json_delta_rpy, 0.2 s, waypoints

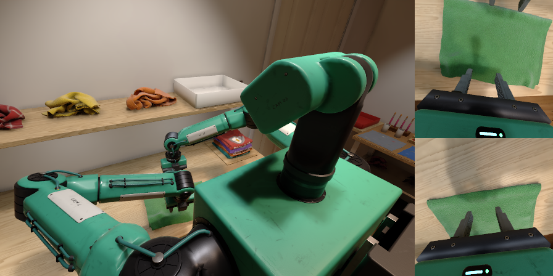R 614 -30 71, -11 2 -99, -22 -98 0, 50. L 463 29 72, 34 -9 -94, -23 -97 0, 50. Base. Camera -68 298 757, 70 -51 -51, -56 -83 7

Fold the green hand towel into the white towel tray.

{"right": {"position": {"x": 0.2, "y": 3.4, "z": -3.3}, "rotation": {"roll": 0.2, "pitch": 0.6, "yaw": 0.0}}, "left": {"position": {"x": -0.8, "y": -20.6, "z": -5.0}, "rotation": {"roll": -0.1, "pitch": -0.1, "yaw": 0.0}}}
